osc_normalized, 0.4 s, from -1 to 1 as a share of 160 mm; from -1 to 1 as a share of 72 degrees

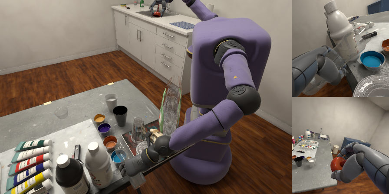R 466 -97 1234, 9 49 -87, 94 24 23, 41, tips 17 12 106, 26 69 107, 7 69 107. L 432 701 812, 28 -13 -95, -72 -68 -12, 0, tips 19 -28 101, 26 -40 102, 7 -40 102. Camera 293 1022 1439, 17 -78 -61, -98 -21 1

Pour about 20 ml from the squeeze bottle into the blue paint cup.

[0.000, 0.000, 0.000, 0.000, 0.000, 0.000, 0.38, 0.000, 0.000, 0.000, 0.000, 0.000, 0.000, 0.000, 0.000, 0.000, 0.000, 0.000, 0.000, 0.000, 0.000, 0.000, 1.00, 0.000, 0.000, 0.000, 0.000, 0.000, 0.000, 0.000, 0.000, 0.000]
